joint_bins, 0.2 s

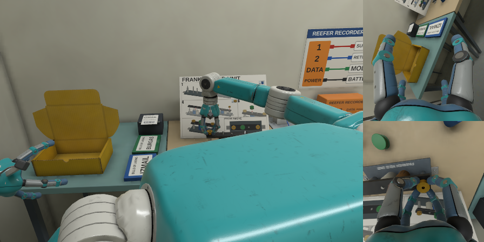R joints 89 24 -64 41 -98 95 -168, 620 -153 81, 0 0 -100, 93 36 0, 25, tips 0 -20 123, 19 0 124, 0 18 123, -19 0 123. L joints 2 42 48 123 -82 88 -129, 373 426 182, 69 -62 -37, -71 -68 -19, 126, tips 0 73 123, 73 0 123, 0 -73 123, -73 0 123. Torso joints 399. Base. Camera -232 238 532, 88 -27 -40, -31 -95 -3

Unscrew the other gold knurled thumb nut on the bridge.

128 128 128 128 128 128 128 61 128 126 127 129 128 127 128 131 127 125 128 127 128 128 128 128 128 128 128 255 128 128 128 128 128 128 128 128 128 128 128 128 128 128 128 128
